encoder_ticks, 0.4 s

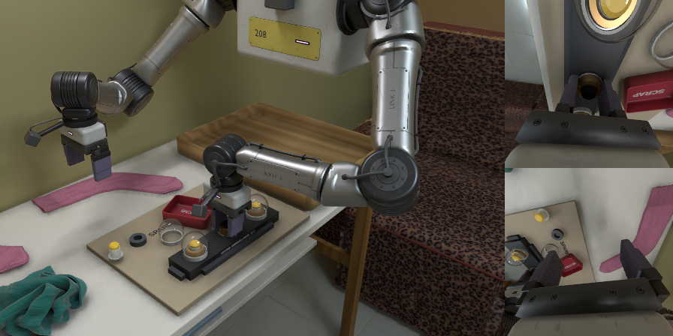R joints 38 23 -35 98 42 -115 40, 525 -184 182, 0 0 -100, 0 -100 0, 94. L joints 43 29 -80 111 47 -91 78, 365 76 62, 0 0 -100, 0 -100 0, 35. Torso joints 442. Base. Camera 990 679 683, -67 -57 -48, -65 76 1
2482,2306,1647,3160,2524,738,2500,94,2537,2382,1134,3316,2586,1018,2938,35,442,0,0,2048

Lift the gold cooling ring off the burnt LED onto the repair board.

2482,2306,1647,3160,2524,739,2500,94,2641,2387,1011,3320,2640,1089,2421,31,442,0,0,2048
